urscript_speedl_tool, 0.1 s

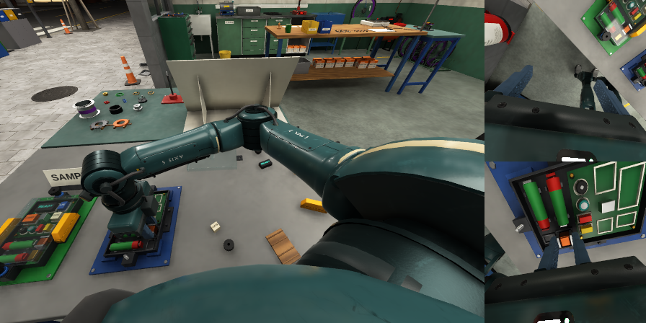R -234 436 210, 1 100 0, -11 0 99, 25. L -568 241 -16, 0 100 0, 80 0 60, 110. Base. Head -37 44. Camera 479, 0 69 72, 100 0 0

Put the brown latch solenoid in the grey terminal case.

speedl(in_tool([-0.007, 0.000, 0.030, 0.00, 0.00, 0.00]), a=5) # right
rq_move(255) # right
speedl(in_tool([0.000, 0.000, 0.000, 0.00, 0.00, 0.00]), a=5) # left
rq_move(0) # left
set_base([0.000, 0.000, 0.00])
set_head([0.00, 0.00])
